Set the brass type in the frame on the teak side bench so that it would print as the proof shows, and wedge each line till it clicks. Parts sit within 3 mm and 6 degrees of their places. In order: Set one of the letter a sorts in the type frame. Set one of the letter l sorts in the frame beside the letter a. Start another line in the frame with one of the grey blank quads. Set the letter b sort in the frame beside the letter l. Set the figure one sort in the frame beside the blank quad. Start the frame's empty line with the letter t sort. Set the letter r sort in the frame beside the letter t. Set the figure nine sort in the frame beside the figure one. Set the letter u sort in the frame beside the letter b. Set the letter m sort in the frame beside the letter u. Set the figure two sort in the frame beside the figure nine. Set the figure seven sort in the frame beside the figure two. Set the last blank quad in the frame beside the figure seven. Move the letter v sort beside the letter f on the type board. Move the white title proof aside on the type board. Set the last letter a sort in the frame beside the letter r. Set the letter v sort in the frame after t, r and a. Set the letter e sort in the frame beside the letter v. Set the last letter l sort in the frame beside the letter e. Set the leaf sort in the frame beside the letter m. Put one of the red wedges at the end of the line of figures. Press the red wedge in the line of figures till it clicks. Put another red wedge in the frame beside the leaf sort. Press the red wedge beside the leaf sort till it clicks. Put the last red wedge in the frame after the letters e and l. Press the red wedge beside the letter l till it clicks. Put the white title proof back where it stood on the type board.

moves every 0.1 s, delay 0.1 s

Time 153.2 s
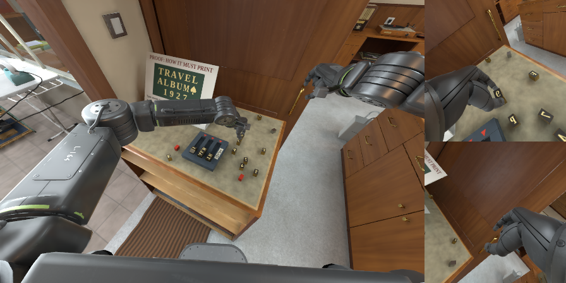C550 R573561348502588547504453588019t512517604i512561605m506536563r491534555l482532550e626541253 L531615350515598487440499420008t512475604i513445605m506462553r491465547l482465543e439562312

L479496493499523501500
L479497493498524501500
L479497492498524501500
L480497493498523500500
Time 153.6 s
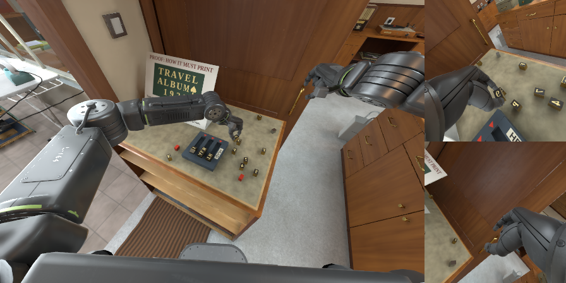C550 R574561348502588547504453588019t512517604i512561605m506536563r491534555l482532550e626541253 L524614348509598482421496438008t512475604i513445605m506462553r491465547l482465543e433563311

L486498494499516500500
hold
L496499498
hold
